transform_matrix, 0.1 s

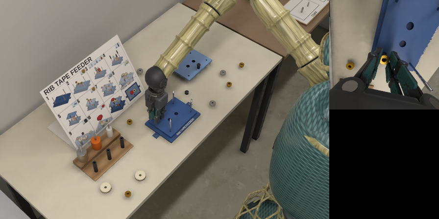R 688 14 65, 0 1 -100, -97 23 0, 20. Base. Camera 154 985 1486, 28 -56 -78, -89 -46 0
matrix: -0.229 -0.973 0.003 0.688 -0.973 0.229 0.006 0.014 -0.007 -0.002 -1.000 0.065; gripper: 0.020
base: 0.000 0.000 0.000

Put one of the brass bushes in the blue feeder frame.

matrix: -0.229 -0.973 0.004 0.689 -0.973 0.229 0.007 0.014 -0.008 -0.002 -1.000 0.060; gripper: 0.010
